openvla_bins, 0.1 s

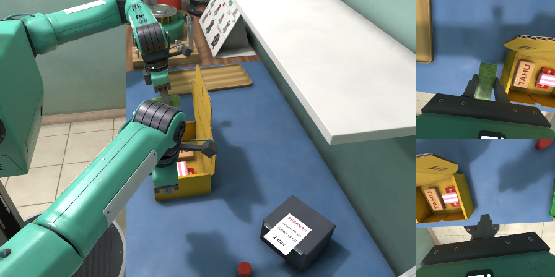R -92 108 750, -3 64 77, 18 76 -63, 0. L -128 -115 1049, 12 73 67, 19 64 -74, 36. Base. Camera 706, 1 -76 -65

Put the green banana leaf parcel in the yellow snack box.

128 128 128 128 128 128 0 133 140 114 128 129 129 80 128 128 128
